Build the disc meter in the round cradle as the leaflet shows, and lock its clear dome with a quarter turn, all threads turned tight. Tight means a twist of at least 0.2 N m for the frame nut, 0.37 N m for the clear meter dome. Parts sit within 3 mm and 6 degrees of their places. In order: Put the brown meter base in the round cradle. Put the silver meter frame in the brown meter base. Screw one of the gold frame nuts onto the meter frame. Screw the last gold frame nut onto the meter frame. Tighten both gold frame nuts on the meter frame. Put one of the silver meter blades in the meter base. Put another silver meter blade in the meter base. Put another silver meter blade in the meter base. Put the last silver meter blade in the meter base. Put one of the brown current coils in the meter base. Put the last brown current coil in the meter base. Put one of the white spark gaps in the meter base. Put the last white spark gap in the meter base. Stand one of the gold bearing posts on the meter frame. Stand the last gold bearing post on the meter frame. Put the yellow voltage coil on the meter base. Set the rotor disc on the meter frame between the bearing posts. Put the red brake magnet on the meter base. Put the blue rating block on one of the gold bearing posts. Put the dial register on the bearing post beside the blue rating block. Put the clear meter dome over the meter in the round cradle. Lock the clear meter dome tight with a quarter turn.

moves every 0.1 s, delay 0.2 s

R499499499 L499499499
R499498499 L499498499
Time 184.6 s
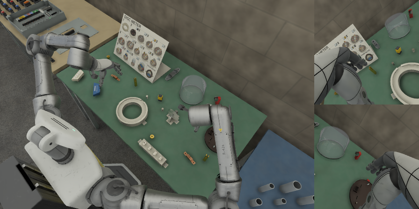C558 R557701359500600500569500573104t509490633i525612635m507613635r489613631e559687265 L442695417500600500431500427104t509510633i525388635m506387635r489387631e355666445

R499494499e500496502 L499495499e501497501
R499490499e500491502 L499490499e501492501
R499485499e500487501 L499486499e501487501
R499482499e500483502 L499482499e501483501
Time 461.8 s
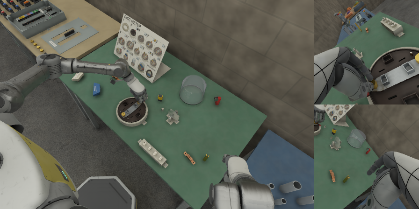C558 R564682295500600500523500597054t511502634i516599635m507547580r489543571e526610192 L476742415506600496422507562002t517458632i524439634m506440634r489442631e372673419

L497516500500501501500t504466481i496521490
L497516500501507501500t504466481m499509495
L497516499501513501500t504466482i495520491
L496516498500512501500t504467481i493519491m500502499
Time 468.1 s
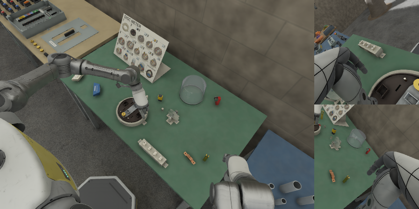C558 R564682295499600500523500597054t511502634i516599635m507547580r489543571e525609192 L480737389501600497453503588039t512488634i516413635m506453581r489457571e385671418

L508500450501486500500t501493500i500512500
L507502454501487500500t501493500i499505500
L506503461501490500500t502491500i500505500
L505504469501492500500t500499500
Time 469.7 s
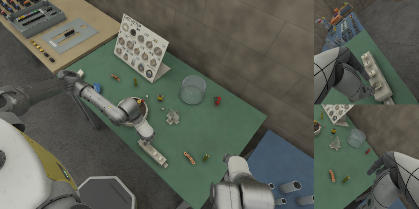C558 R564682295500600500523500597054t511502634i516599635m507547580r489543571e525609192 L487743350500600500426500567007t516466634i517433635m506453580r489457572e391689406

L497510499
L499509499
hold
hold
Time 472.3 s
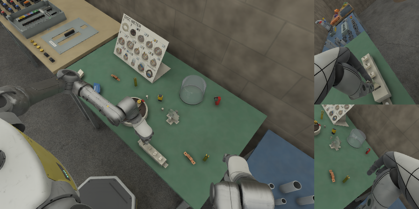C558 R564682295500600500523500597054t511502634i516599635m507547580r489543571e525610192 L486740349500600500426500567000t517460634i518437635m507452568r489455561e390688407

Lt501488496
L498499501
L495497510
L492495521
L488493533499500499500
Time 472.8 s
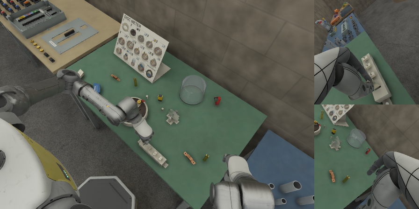C558 R564682295500600500523500597054t511502634i516599635m507547580r489543571e525609192 L486740349500600500426500567000t517461634i518438635m507452568r489453560e390688407

L484492542
L482490548499499499500
L482489550499499499500
L482490551499499499500
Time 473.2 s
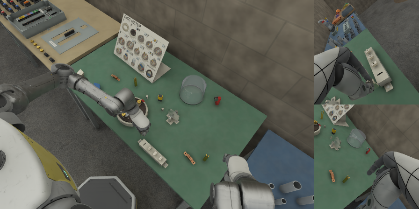C558 R564682295499600500523500597054t511502634i516599635m507547580r489543571e525609192 L481737363501600500426501567000t517461634i518438635m507452568r489453560e382682413

L482490551
L482492550499499499500
L483493548
L484496544
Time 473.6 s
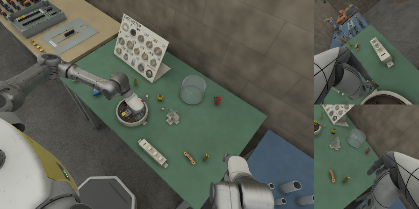C558 R564682295500600500523500597054t511502634i516599635m507547580r489543571e525609192 L474733384503600498425503566000t517461634i518438635m507452568r489453560e370672419

L485498539499499500500
L487501534499499499500
L489504529
L491508523
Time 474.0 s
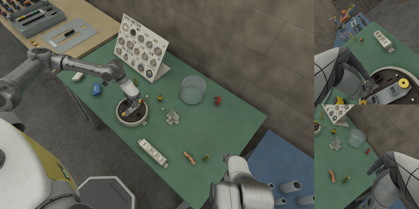C558 R564682295500600500523500597054t511502634i516599635m507547580r489543571e525609192 L468731404504600497424505565000t517461634i518438635m507452568r489453560e363666422

L493510518
L495513511
L496513506
L498508502
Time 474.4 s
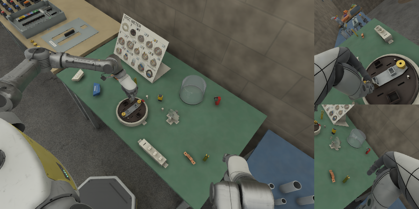C558 R564682295500600500523500597054t511502634i516599635m507547580r489543571e525609192 L464735414505600496424506565000t517461634i518438635m507452568r489453560e361666421

L499502500
hold
hold
hold
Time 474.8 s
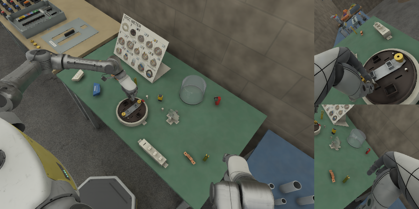C558 R564682295500600500523500597054t511502634i516599635m507547580r489543571e525609192 L464739416505600496424506565000t517461634i518438635m507452568r489453560e361668421

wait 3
L500500500
L500502500
L499504499
L499505499
L499505500
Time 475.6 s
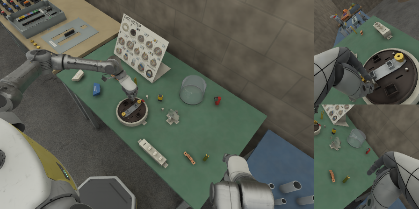C558 R564682295500600500523500597054t511502634i516599635m507547580r489543571e525609192 L464739416505600496424506565000t517461634i518438635m507452568r489453560e362668421

L499505500
L499504500
L499504500
L499504500
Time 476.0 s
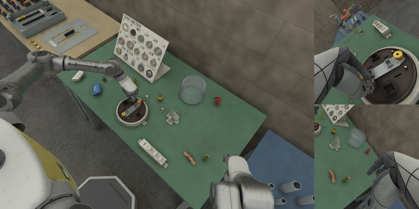C558 R564682295500600500523500597054t511502634i516599635m507547580r489543571e525609192 L464742416505600496424506565000t517461634i518438635m507452568r489453560e362670420

L498505499
L498505499
L499504499e503501500
L499504500e504500500
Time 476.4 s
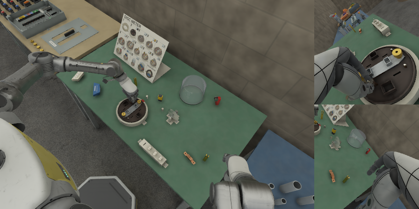C558 R564682295500600500523500597054t511502634i516599635m507547580r489543571e525609192 L464744416505600496424506565000t517461634i518438635m507452568r489453560e362671420

L499504500
L499504500
hold
hold
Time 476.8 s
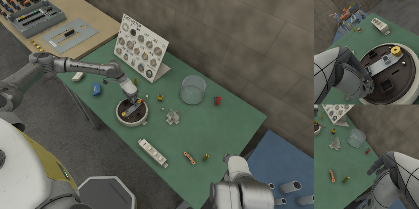C558 R564682295500600500523500597054t511502634i516599635m507547580r489543571e525609192 L464746416505600496424506565000t517461634i518438635m507452568r489453560e363671419

hold
Lt502493498i500508497
Lt500499500i500501500
Lt500501500i500499500
hold
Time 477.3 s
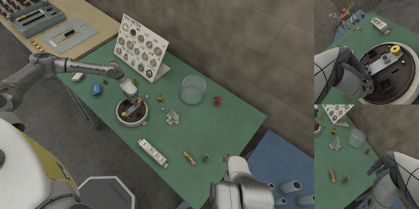C558 R564682295500600500523500597054t511502634i516599635m507547580r489543571e525609192 L464747416505600496424506565000t517461634i518437635m507452568r489453560e363672419

Lt500501500i500499500
Li500499500
Lt500503500i500497500
hold
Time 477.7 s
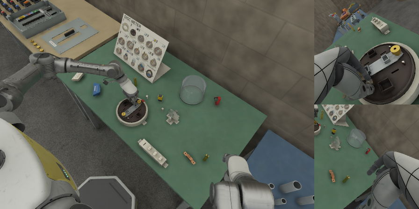C558 R564682295500600500523500597054t511502634i516599635m507547580r489543571e525609192 L464747416505600496424506565003t516463634i518436636m507452568r489453560e363672419

Li500498500m500500502r500501502
hold
L499496499
L499488499i499499500
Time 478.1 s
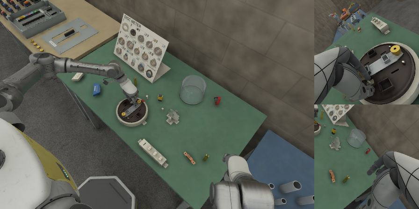C558 R564682295500600500523500597054t511502634i516599635m507547580r489543571e525609192 L464747416505600496424506565007t516465634i518434635m507452569r489454561e363672419

L499481498m500501501r500500501
L501482493m500501505r500502504
L505486485t500501500m500500505r500502506
L510490474m500500505r500502506
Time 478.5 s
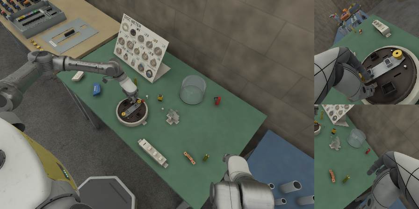C558 R564682295500600500523500597054t511502634i516599635m507547580r489543571e525609192 L464741415505600497424506565007t516465634i517433635m507452570r489454563e362670420

L514493463i499500500m500499504r500501505
L518495455501501501500m500500502
L520495451m500500502
L520495449m500500502r500500501e524508496
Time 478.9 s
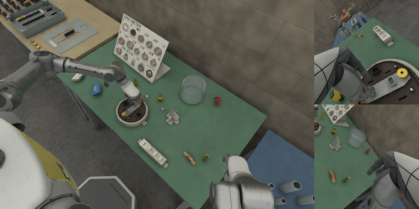C558 R564682295500600500523500597054t511502634i516599635m507547580r489543571e525609192 L470738403504600497424505565008t516466634i517433635m507452577r489457570e364669420

L520496449500501500500
L520497449501501501500m500500502
L520498449
L519498450500501500500
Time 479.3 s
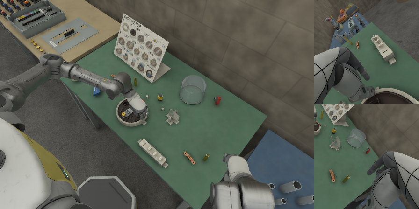C558 R564682295500600500523500597054t511502634i516599635m507547580r489543571e525609192 L479736381503600498425503566008t516466634i516433635m507452579r489457571e374673419

L519499450500501500500
L518501452501501501500
L516503457
L513505465
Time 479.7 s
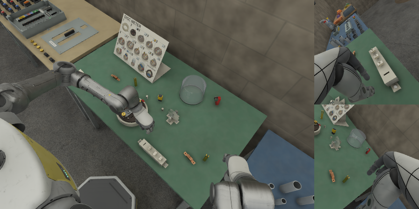C558 R564682295500600500523500597054t511502634i516599635m507547580r489543571e525609192 L488736359501600499426501567008t516466634i516433635m507453580r489457571e387680413

L510507472
L506509482500500500500
L503509490
L500505496
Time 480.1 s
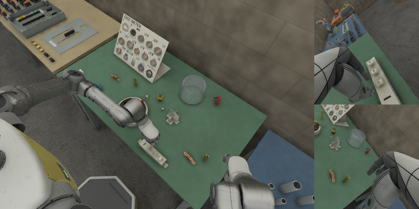C558 R564682295500600500523500597054t511502634i516599635m507547580r489543571e525609192 L494739345500600499426500567008t516466634i516433635m507453580r489457571e398686405

hold
hold
hold
hold
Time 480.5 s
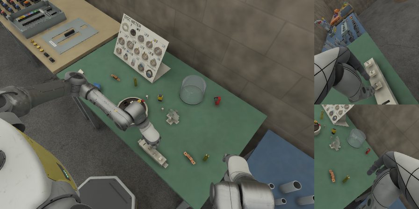C558 R564682295500600500523500597054t511502634i516599635m507547580r489543571e525610192 L495741344500600499426500567008t516466634i516433635m507453580r489457571e400688403

L497503498
L496508496
L496512496
L496512498
L497511499
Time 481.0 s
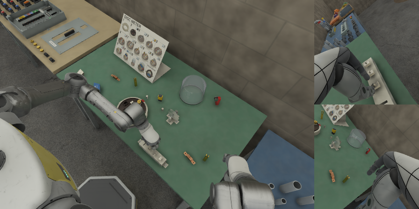C558 R564682295500600500523500597054t511502634i516599635m507547580r489543571e525610192 L494744343500600500426500567008t516466634i516433635m507453580r489457571e399689402

L499509499
hold
L499501500
L498499500t500499500i500501500
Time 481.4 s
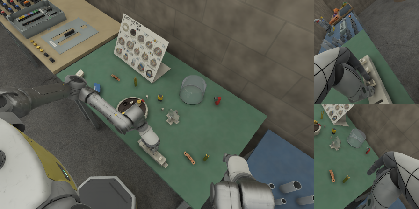C558 R564682295500600500523500597054t511502634i516599635m507547580r489543571e525610192 L494748342500600499426500567008t516466634i516433635m507453580r489457571e398692401

L498499500t501496500i501505500
hold
Lt501496500i501505500
Lt500496500i500505500
Lt500498499i500503499
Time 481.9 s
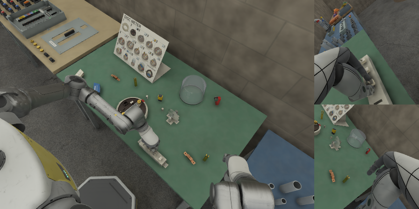C558 R564682295500600500523500597054t511502634i516599635m507547580r489543571e525610192 L493748342500600500426500567003t516463634i517436636m507452580r489457571e398692401

Lt500493498i501508497m500500498r500499498
Lt501488496i502512495m500500496r500500497
Lt501488496i502511496r500500497
Lt501487496i502511496m500500497r500500497
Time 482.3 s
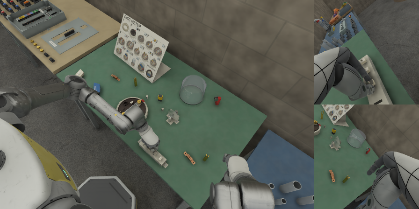C558 R564682295500600500523500597054t511502634i516599635m507547580r489543571e525610192 L493748342500600500426500567002t516463634i517438635m507452580r489457571e398692401

Lt501487496m500500497r500500497
Lt501487496m500500497r500500497
L499498500t501487496m500500497r500500497
L499491500t501487496m500500497r500499497
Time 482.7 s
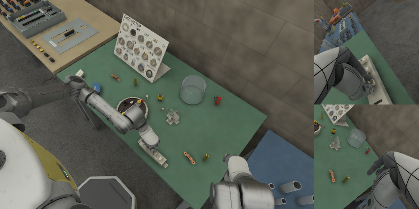C558 R564682295500600500523500597054t511502634i516599635m507547580r489543571e525610192 L493748342500600500426500567000t516462634i518439635m507452575r489456567e398692401

L498483500t501487496m500500497r500499497
L498479500t501487496m500500497r500499497
L499479500t501488496m500500497
L499486500t501488496m500499497r500499498
